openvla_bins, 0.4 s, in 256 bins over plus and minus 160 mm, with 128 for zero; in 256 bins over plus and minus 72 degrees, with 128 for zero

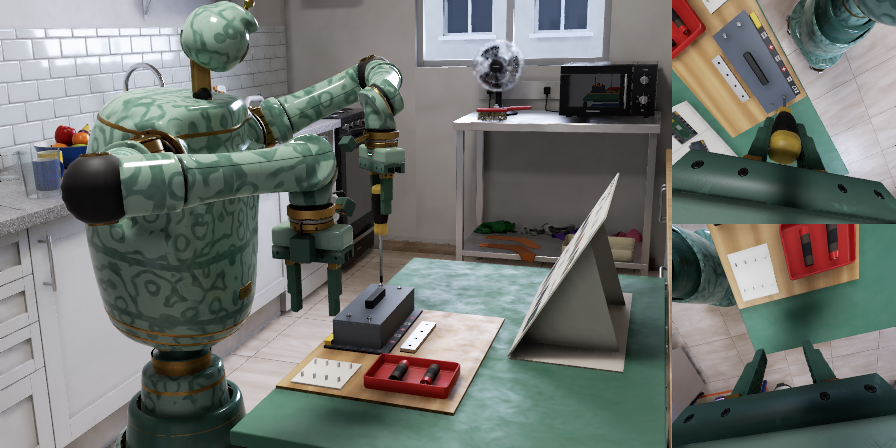R -31 119 1156, 4 97 24, 92 6 -38, 50. L 91 -35 1556, 2 98 21, -40 -19 90, 29. Base. Camera 568, -3 -97 -24

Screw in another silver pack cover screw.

128 128 128 128 128 128 116 127 128 129 126 39 108 0 128 128 128
